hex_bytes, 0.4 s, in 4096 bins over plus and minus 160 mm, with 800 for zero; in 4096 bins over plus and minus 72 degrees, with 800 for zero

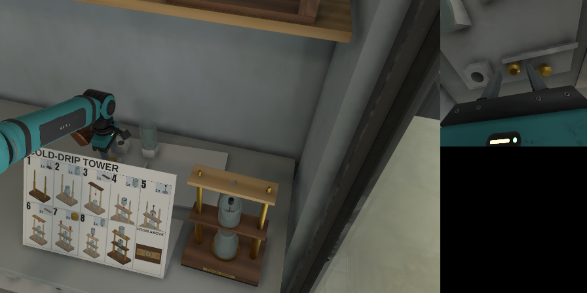R -337 866 837, 0 100 0, -17 0 -99, 52. Camera 1691, 4 69 72, 100 -5 0

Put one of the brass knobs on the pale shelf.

7FE809864800800800864
